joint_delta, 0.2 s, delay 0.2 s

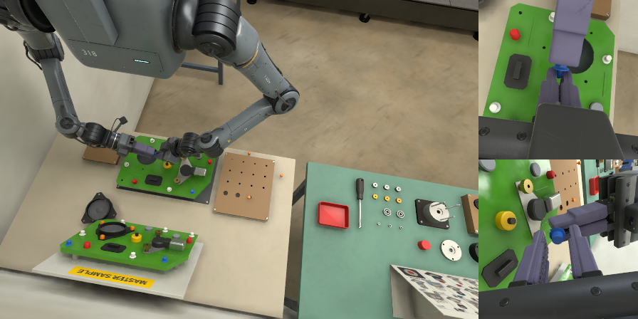R joints -28 27 -22 107 -57 -8 80, 151 -16 180, -2 88 -47, 0 47 88, 28. L joints -16 40 -45 115 -37 -25 3, 150 19 165, 0 -71 -71, -100 0 0, 6. Torso joints 729. Base. Camera 540 354 1135, -40 -1 -92, -15 99 5

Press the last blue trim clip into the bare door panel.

R502497497497502498497472 L500500500500500501500494
